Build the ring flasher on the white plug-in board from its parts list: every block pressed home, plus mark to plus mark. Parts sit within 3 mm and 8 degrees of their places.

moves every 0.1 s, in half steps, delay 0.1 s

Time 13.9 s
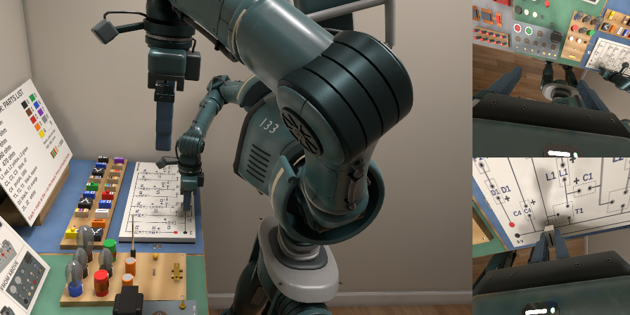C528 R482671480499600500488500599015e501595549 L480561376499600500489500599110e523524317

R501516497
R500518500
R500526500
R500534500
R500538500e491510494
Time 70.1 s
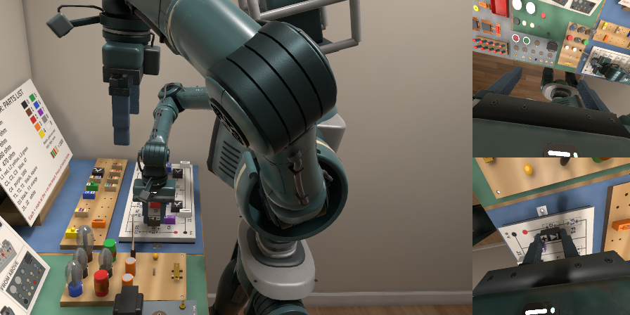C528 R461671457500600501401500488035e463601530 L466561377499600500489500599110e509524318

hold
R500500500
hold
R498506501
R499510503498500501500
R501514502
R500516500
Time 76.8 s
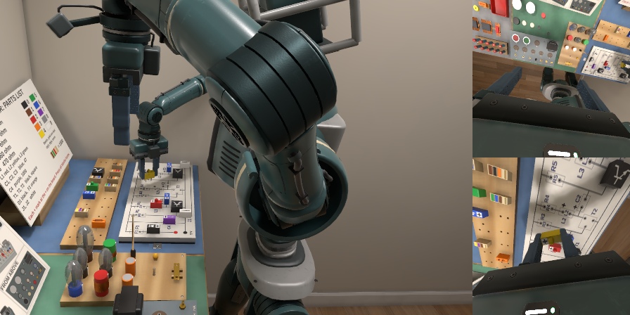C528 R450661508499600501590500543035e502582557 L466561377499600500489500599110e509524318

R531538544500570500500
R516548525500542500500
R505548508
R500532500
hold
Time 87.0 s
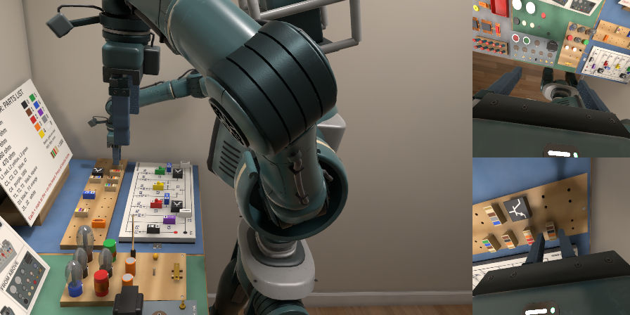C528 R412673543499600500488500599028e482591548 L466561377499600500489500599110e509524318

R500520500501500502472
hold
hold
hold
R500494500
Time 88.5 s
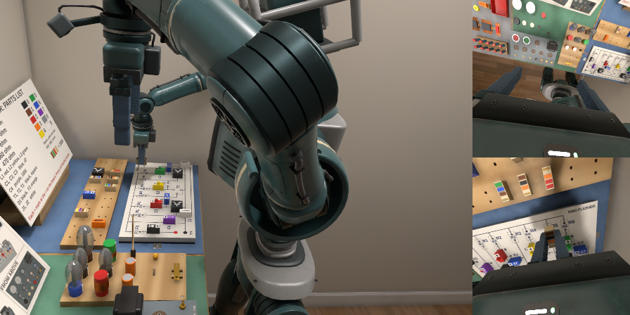C528 R438664529499600501488499599015e503581557 L466561377499600500489500599110e508524318

R503536498
hold
R500500500
hold
R500502500
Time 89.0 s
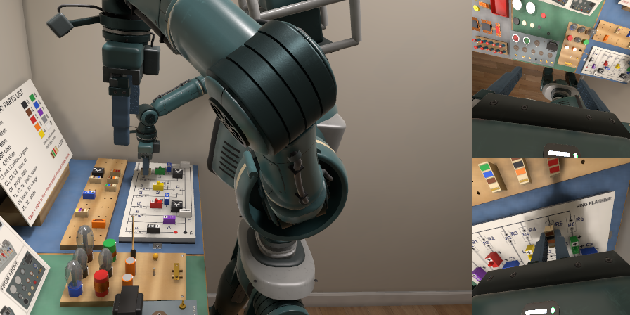C528 R441671527499600500488500599015e502583557 L466561377499600500489500599110e508524318

R500512500
R500524500
R500532500501500502500
R500536500
R502540499
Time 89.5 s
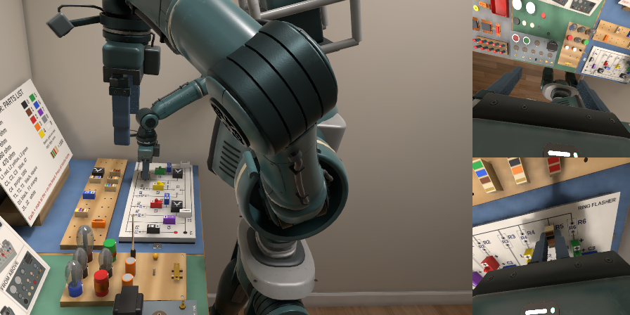C528 R441675527498600501488499599015e501584557 L466561377499600500489500599110e508524318

R502538499
R502522499
R502496499
R502492499
hold
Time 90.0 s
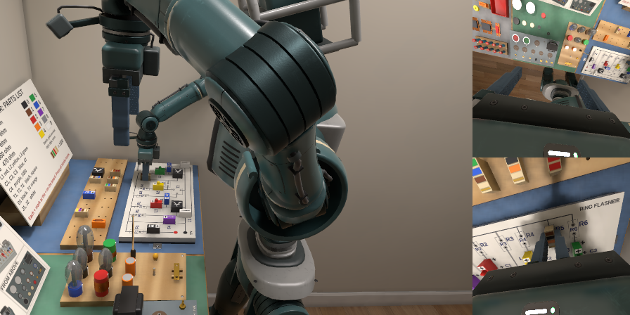C528 R441677527498600501488499599015e500585556 L465561377499600500489500599110e508524318

hold
hold
R502492499499500498510
hold
hold
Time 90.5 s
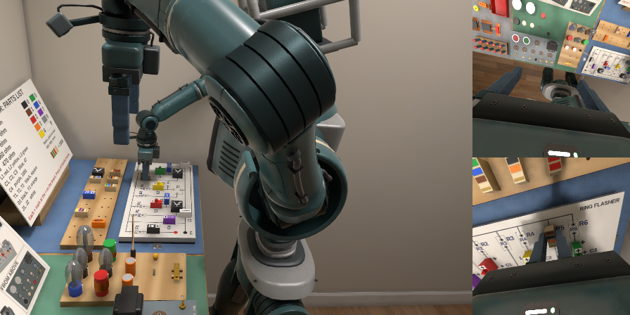C528 R441676527499600500488500599023e500584556 L466561377499600500489500599110e509524318

R500500500500500500500
R498496501
R494464499
R482434495500500500503
R439440482
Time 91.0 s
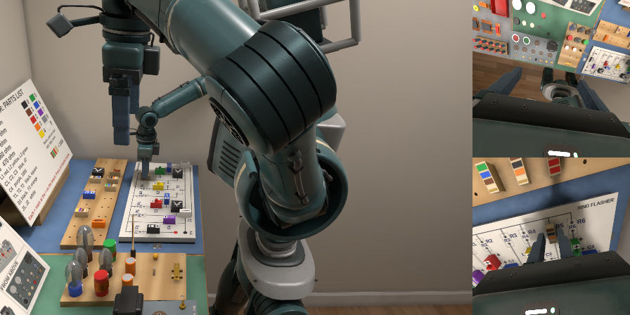C528 R440671527499600500488500599025e501584557 L466561377499600500489500599110e509524318

R397468469e420524475
R384498463
R398514468
R438534478
R472542490
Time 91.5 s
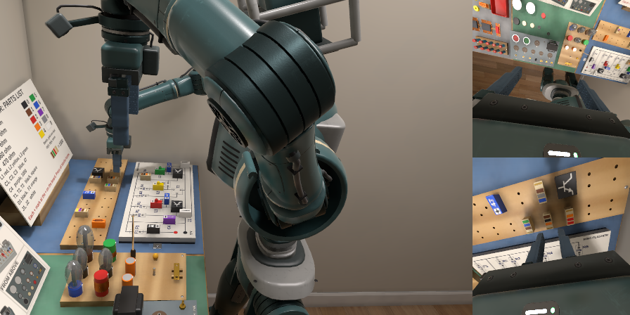C528 R416666519499600500488500599028e484589550 L466561377499600500489500599110e509524318

R492534498
hold
hold
hold
R500520500
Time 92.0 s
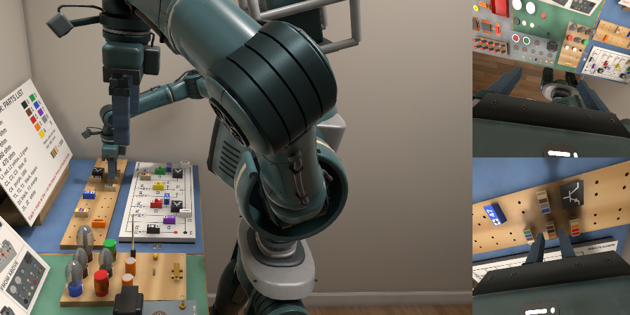C528 R415672519499600500488500599028e480592547 L466561377499600500489500599110e509524318

R500538500
R500534500
R500518500500500500472
R500506500
hold
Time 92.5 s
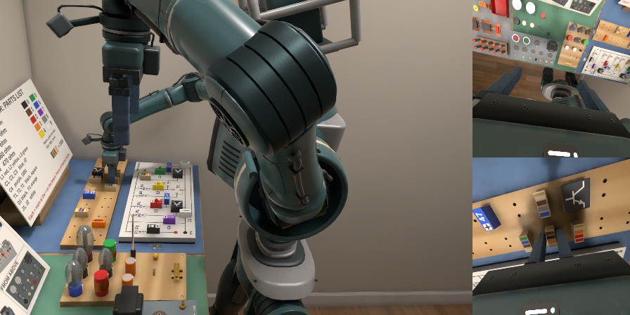C528 R414678519499600500488500599017e479594546 L466561377499600500489500599110e509524318

hold
R500496500
R500468500
R502434496
R515416479
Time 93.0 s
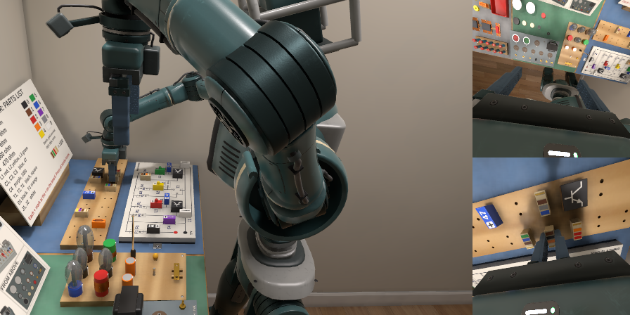C528 R414674519499600500488500599015e479593546 L466561377499600500489500599110e509524318

R534418457
R553446428
R570476405e505492504
R579496394e493496497
R580500391
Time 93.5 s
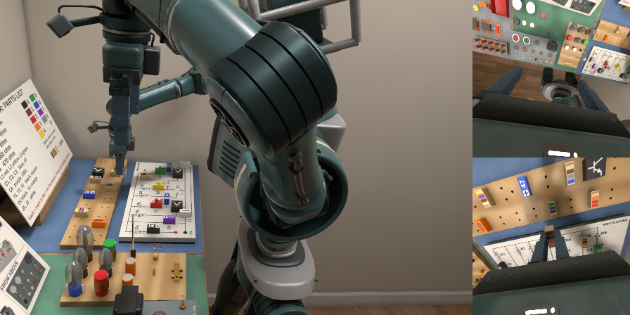C528 R427660502499600501488499599015e483588550 L466561377499600500489500599110e509524318

R578504393
R574508400
R561524421
R543542441
R523550469
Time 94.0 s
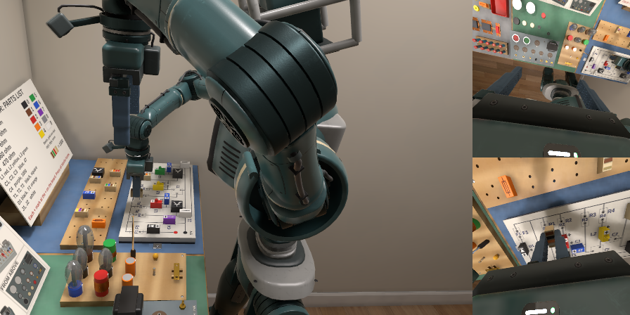C528 R446664477499600501488499599015e475594544 L466561377499600500489500599110e509524318

R509548487
R502530499
hold
hold
R499500503
hold
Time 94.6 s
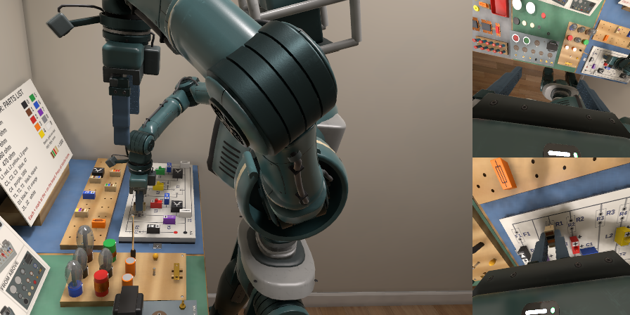C528 R447671475499600500488500599015e475597542 L466561377499600500489500599110e509524318

R500506500
R500510500
R500514500
R497516499
R499526498
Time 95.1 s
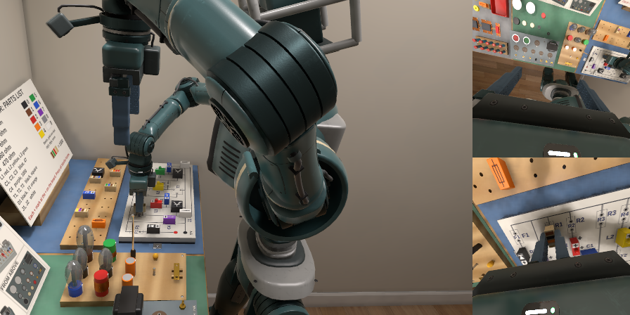C528 R447673475499600500488500599015e475598542 L466561377499600500489500599110e509524318

R500534500
R500540500
R500540500
R500516500
R501498502e498492501
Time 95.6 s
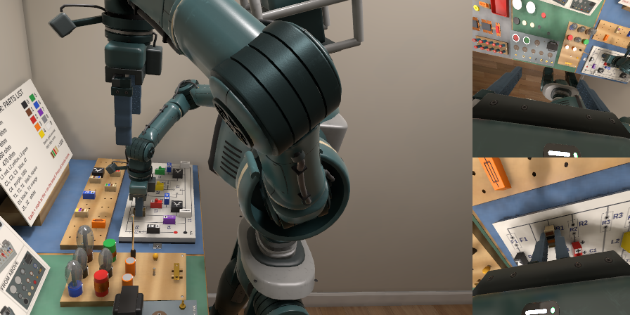C528 R447677475499600501488499599015e474600541 L467561377499600500489500599110e508524318

R500494500
hold
R500494500
hold
R500494500500500500510
